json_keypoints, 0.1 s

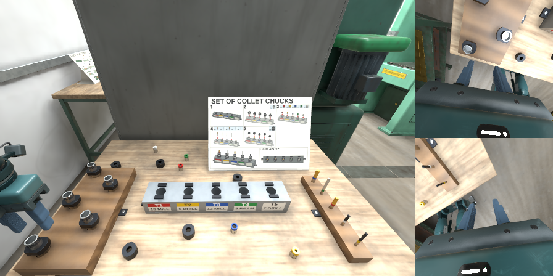R 281 -479 168, 0 -1 -100, -25 -97 1, 39. L 299 380 169, 0 0 -100, 15 -99 0, 44. Base. Head 3 34. Camera 118 5 522, 83 5 -56, 6 -100 0
{"right": {"points": [281.2, -477.9, 288.2, 288.1, -450.2, 168.1, 273.7, -507.0, 168.4]}, "left": {"points": [299.7, 380.3, 289.3, 304.2, 348.2, 169.4, 294.5, 411.8, 169.2]}, "base": [0.0, 0.0, 0.000], "head": [0.056, 0.591]}

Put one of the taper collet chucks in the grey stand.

{"right": {"points": [280.9, -477.9, 288.5, 287.9, -450.2, 168.3, 273.5, -507.0, 168.6]}, "left": {"points": [299.1, 380.5, 289.4, 303.7, 348.4, 169.4, 294.0, 412.0, 169.3]}, "base": [37.1, -26.0, 0.022]}
